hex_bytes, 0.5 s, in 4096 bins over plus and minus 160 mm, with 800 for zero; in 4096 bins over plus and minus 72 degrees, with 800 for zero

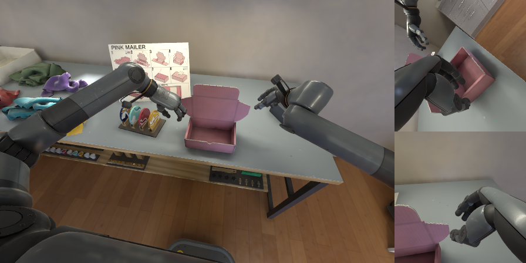R 245 403 481, -47 82 33, 57 0 82, 30, tips 17 23 124, 26 70 125, 6 70 124, -13 40 67. L -97 456 463, 9 97 22, -98 4 22, 30, tips 17 -24 123, 26 -70 125, 6 -70 124, -13 -41 66. Base. Head 10 50. Camera 608, 0 77 64, 100 0 0

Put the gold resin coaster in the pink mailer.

800800800800800800AEF800800800800800800800800800800800800836DAA86A7EB65587DB0F800800800800800800800800800800800800800800800800800
